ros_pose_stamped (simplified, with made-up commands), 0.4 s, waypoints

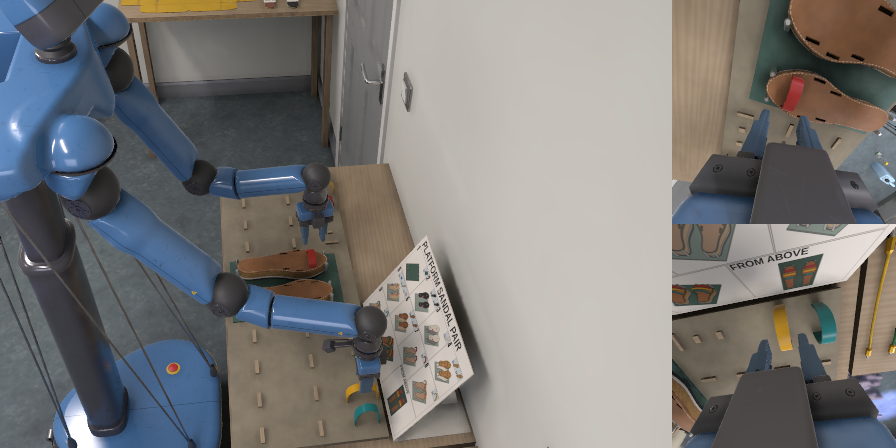R 627 -378 98, 0 0 -100, 1 -100 0, 40. L 559 82 126, -2 0 -100, -99 -16 2, 40. Base. Camera 378 -1263 1526, 13 70 -70, 99 -14 4
right_pose: {position: {x: 0.6266, y: -0.3779, z: 0.0975}, orientation: {x: -1.000, y: -0.003, z: -0.002, w: 0.000}}
right_gripper: {position: 0.0398}
left_pose: {position: {x: 0.5594, y: 0.0817, z: 0.1260}, orientation: {x: 0.762, y: -0.648, z: -0.009, w: 0.009}}
left_gripper: {position: 0.0403}
base: {forward: 0.0000, left: 0.0000, turn_left: 0.000}

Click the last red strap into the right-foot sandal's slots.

right_pose: {position: {x: 0.6270, y: -0.3771, z: 0.0974}, orientation: {x: -1.000, y: -0.003, z: -0.002, w: 0.000}}
left_pose: {position: {x: 0.5871, y: 0.1829, z: 0.1156}, orientation: {x: 0.919, y: -0.393, z: -0.008, w: 0.005}}
base: {forward: -0.0002, left: 0.0002, turn_left: 0.000}
